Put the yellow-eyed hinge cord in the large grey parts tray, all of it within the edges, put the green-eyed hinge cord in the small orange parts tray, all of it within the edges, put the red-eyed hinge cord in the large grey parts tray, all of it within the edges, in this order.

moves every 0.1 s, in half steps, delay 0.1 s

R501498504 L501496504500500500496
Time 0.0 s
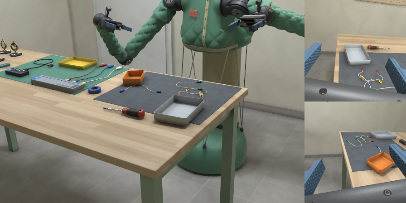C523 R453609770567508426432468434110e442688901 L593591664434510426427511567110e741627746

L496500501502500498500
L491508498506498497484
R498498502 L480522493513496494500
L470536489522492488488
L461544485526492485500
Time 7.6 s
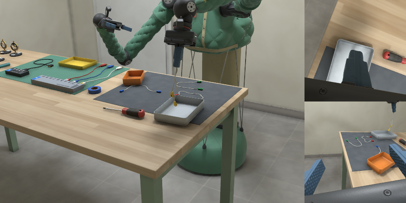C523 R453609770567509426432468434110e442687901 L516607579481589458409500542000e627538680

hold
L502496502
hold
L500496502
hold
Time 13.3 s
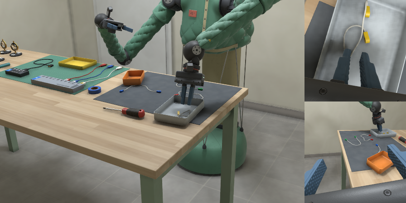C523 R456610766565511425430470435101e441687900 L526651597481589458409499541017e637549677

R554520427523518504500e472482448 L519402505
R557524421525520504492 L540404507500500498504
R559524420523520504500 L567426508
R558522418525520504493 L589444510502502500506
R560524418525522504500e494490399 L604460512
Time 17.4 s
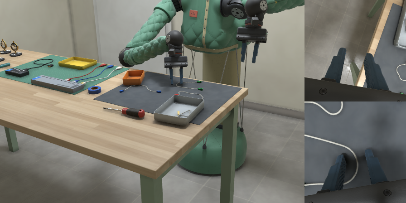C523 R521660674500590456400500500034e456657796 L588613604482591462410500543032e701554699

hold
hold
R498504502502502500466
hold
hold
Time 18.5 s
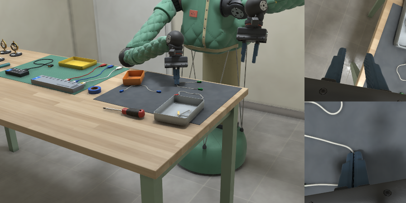C523 R522659674500590457400500501001e456657796 L588613604482591462410500543032e701554699

R559426489e543470445
R575422486e537446436
R579426488e527426436 L501494504
R573422487
R559426489e529432448
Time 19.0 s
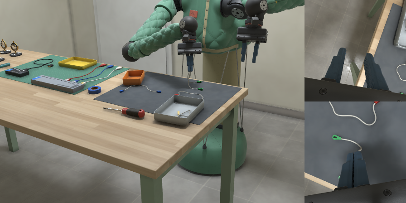C523 R539640670500590457400500501000e463644782 L588612604482590462410500543032e701554699

R536430495e507424462
R513432502e501436473 L499496504
R485432507
R465432510
R449430511
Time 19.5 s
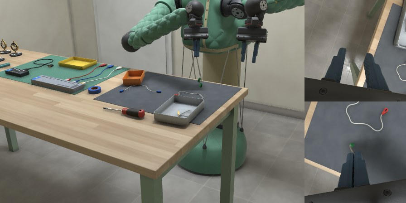C523 R543622669500590457400500501000e464627774 L588612604482590462410500543032e701554699

R438434515
R420456519
R404476522e453498533 L501496504
R394490523e451512542
R393496524
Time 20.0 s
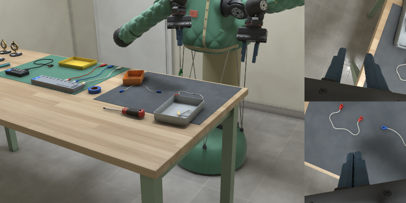C523 R523611673500590457400500501001e452621780 L588612604482590462410500543032e701554699

R394498523
R391498524502500500500
R393498524
R393496524e458504546
R395498525e462506546
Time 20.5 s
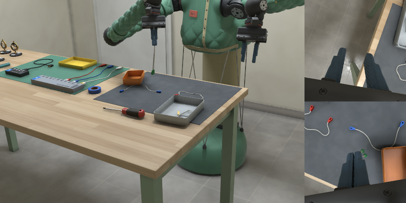C523 R493611679500590457400501501001e437623795 L588612604482590462410500543032e701554699

R402498522e467506543
R418498519e474506535
R438498515
R450496513500500502500
R463496509
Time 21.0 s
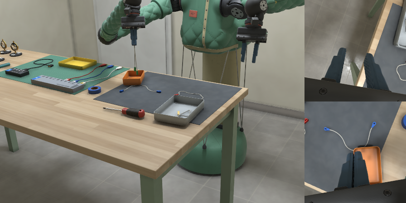C523 R471611684500591458400501501001e427624807 L588613604482590462410500543032e702554699

R477498506
R491498506
hold
hold
hold
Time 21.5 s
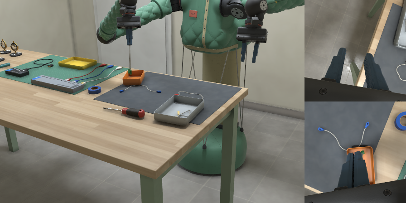C523 R467611685500591458400500501001e425623810 L588613604482590462410500543032e701554699

hold
hold
hold
hold
hold
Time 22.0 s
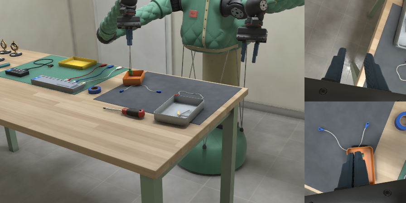C523 R467611685500591458400500501001e425623810 L588612604482590462410500543032e701554699

hold
hold
hold
hold
hold
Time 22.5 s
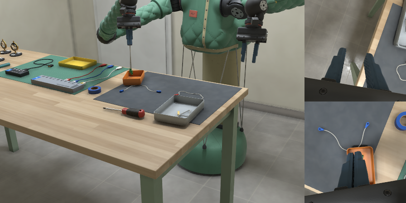C523 R467611685500591458400500501001e425623810 L588612604482590462410500543032e701554699

hold
hold
hold
hold
hold
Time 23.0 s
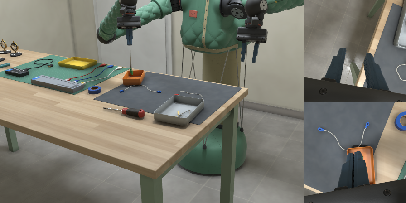C523 R467611685500591458400500501001e425623810 L588612604482590462410500543032e701554699

hold
hold
R503508504
R505522505
R506542511
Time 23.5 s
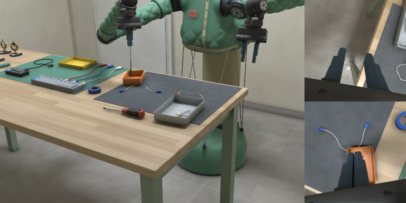C523 R467613685500591458400500501001e425624810 L588612604482590462410500543032e701554699

R506558521
R506564535
R504564546
R506566546e499556541
R506572542
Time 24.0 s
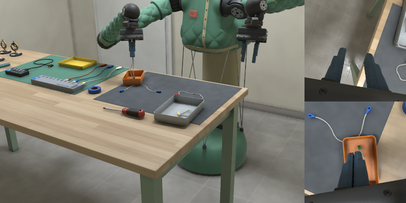C523 R469629693500591457400500501001e423633818 L588612604482590462410500543032e701554699

R506574535
R503578528
R503572514
R499568506
R498548502
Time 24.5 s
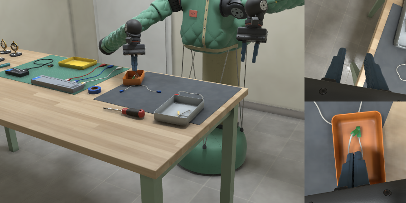C523 R470650699500591458400500501001e423646829 L588612604482590462410500543032e701554699

R500530502
R500514502
hold
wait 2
R500496502500500500517
hold
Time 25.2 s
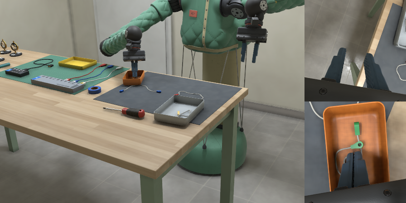C523 R470656699500591458400500501001e424649832 L588612604482590462410500543032e701554699

hold
hold
hold
hold
R501484504 L490504512500496500500
R501466504 L478512522500492500500
